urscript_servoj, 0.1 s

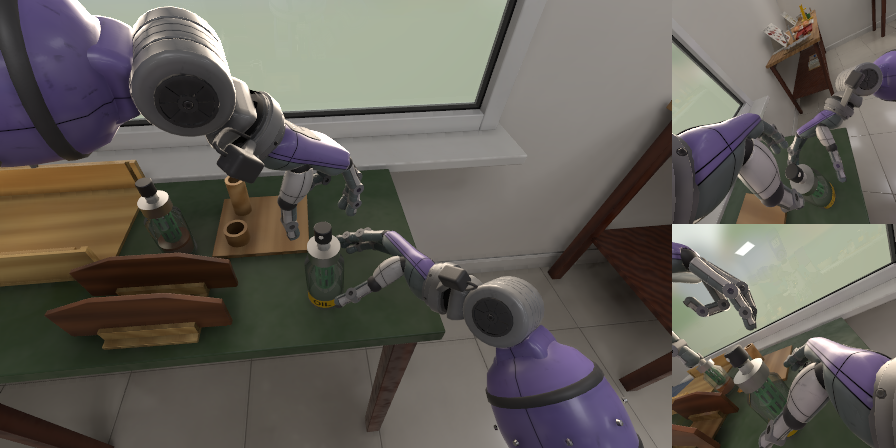R joints 20 16 -4 124 49 -51 42, 462 -62 80, 16 88 -45, 98 -17 0, 96, tips 15 -9 124, 21 101 125, 4 104 125, -12 102 122. L joints 132 33 -102 112 88 -46 19, 466 -32 191, -2 -1 -100, -46 89 0, 67, tips 15 -5 125, 24 -88 126, 7 -87 126, -10 -40 65. Torso joints 403. Base. Camera 175 -11 483, 68 -9 -73, -14 -99 0
servoj([0.3567, 0.2865, -0.0737, 2.1655, 0.8515, -0.8971, 0.7335]) # right
rq_move(0) # right
set_thumb([0.015, -0.009, 0.124]) # right
set_index([0.021, 0.101, 0.125]) # right
set_middle([0.004, 0.104, 0.125]) # right
set_ring([-0.012, 0.102, 0.122]) # right
servoj([2.3051, 0.5786, -1.7875, 1.9504, 1.5434, -0.7981, 0.3390]) # left
rq_move(77) # left
set_thumb([0.015, -0.005, 0.125]) # left
set_index([0.024, -0.088, 0.126]) # left
set_middle([0.007, -0.087, 0.126]) # left
set_ring([-0.010, -0.040, 0.065]) # left
set_torso([0.403])
set_base([0.000, 0.000, 0.0000])

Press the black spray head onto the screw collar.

servoj([0.3402, 0.3807, 0.0252, 2.2152, 0.9742, -0.9335, 0.7474]) # right
set_thumb([0.015, -0.011, 0.123]) # right
set_index([0.021, 0.104, 0.125]) # right
set_middle([0.004, 0.105, 0.125]) # right
set_ring([-0.012, 0.104, 0.122]) # right
servoj([2.3894, 0.6141, -1.7777, 1.9789, 1.5950, -0.8393, 0.3152]) # left
rq_move(42) # left
set_thumb([0.015, 0.001, 0.125]) # left
set_index([0.024, -0.093, 0.125]) # left
set_middle([0.007, -0.095, 0.125]) # left
set_base([0.000, 0.000, 0.0001])
